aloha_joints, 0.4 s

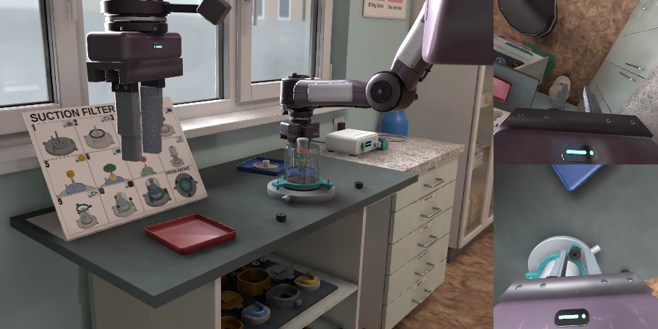R joints 25 6 21 64 70 -87 126, 477 -442 73, 0 1 -100, -61 -79 -1, 32. L joints -14 112 0 101 -71 18 106, 400 496 318, 0 0 -100, 0 100 0, 30. Torso joints 855. Base. Camera 96 959 438, 35 -90 -25, -93 -36 1
[-0.247, 1.951, 0.008, 1.755, -1.248, 0.315, 1.854, 0.28, 0.429, 0.108, 0.371, 1.116, 1.221, -1.517, 2.200, 0.29, 0.855, 0.000, 0.000, 0.000]

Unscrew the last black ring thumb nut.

[-0.246, 1.952, 0.008, 1.755, -1.249, 0.316, 1.854, 0.28, 0.440, 0.096, 0.392, 1.104, 1.241, -1.492, 2.343, 0.29, 0.854, 0.000, 0.000, 0.000]
